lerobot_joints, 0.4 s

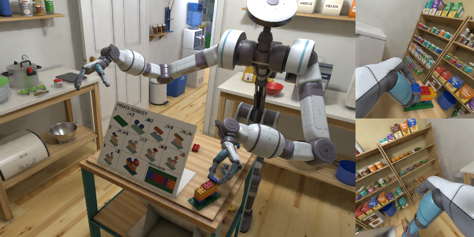R joints 22 59 30 92 78 -59 44, 679 -692 1146, 52 62 -59, 76 -65 0, 119, tips 21 -14 152, 30 130 154, 6 130 155. L joints 60 26 -60 111 -17 -97 143, 767 60 951, 78 -26 -57, -32 -95 -2, 12, tips 24 -36 153, 23 -82 154, 9 -55 79. Torso joints 493. Base. Camera 1573 312 1628, -78 -43 -45, -51 86 6
{"right_j1.pos": 21.8, "right_j2.pos": 59.5, "right_j3.pos": 30.3, "right_j4.pos": 92.1, "right_j5.pos": 78.4, "right_j6.pos": -59.3, "right_j7.pos": 44.1, "right_grip.pos": 100, "right_thumb_x.pos": 21.3, "right_thumb_y.pos": -13.6, "right_thumb_z.pos": 151.9, "right_index_x.pos": 29.9, "right_index_y.pos": 129.6, "right_index_z.pos": 153.6, "right_middle_x.pos": 5.8, "right_middle_y.pos": 130.3, "right_middle_z.pos": 154.5, "left_j1.pos": 60.0, "left_j2.pos": 26.2, "left_j3.pos": -60.0, "left_j4.pos": 110.5, "left_j5.pos": -16.9, "left_j6.pos": -96.6, "left_j7.pos": 143.4, "left_grip.pos": 10, "left_thumb_x.pos": 24.0, "left_thumb_y.pos": -35.7, "left_thumb_z.pos": 153.1, "left_index_x.pos": 23.4, "left_index_y.pos": -81.6, "left_index_z.pos": 154.5, "left_middle_x.pos": 8.7, "left_middle_y.pos": -54.8, "left_middle_z.pos": 78.9, "t1.pos": 493.0, "forward.pos": 0.0, "left.pos": 0.0, "turn_left.pos": 0.0}

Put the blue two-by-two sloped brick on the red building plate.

{"right_j1.pos": 21.8, "right_j2.pos": 59.5, "right_j3.pos": 30.4, "right_j4.pos": 92.2, "right_j5.pos": 78.4, "right_j6.pos": -59.3, "right_j7.pos": 44.1, "right_grip.pos": 100, "right_thumb_x.pos": 21.2, "right_thumb_y.pos": -13.5, "right_thumb_z.pos": 151.9, "right_index_x.pos": 30.0, "right_index_y.pos": 129.5, "right_index_z.pos": 153.6, "right_middle_x.pos": 5.7, "right_middle_y.pos": 130.2, "right_middle_z.pos": 154.5, "left_j1.pos": 60.3, "left_j2.pos": 26.5, "left_j3.pos": -59.7, "left_j4.pos": 110.8, "left_j5.pos": -15.2, "left_j6.pos": -96.6, "left_j7.pos": 144.1, "left_grip.pos": 12, "left_thumb_x.pos": 23.8, "left_thumb_y.pos": -34.4, "left_thumb_z.pos": 153.2, "left_index_x.pos": 23.3, "left_index_y.pos": -82.8, "left_index_z.pos": 154.6, "left_middle_x.pos": 8.8, "left_middle_y.pos": -54.9, "left_middle_z.pos": 78.8, "t1.pos": 492.7, "forward.pos": 0.0, "left.pos": 0.1, "turn_left.pos": 0.0}
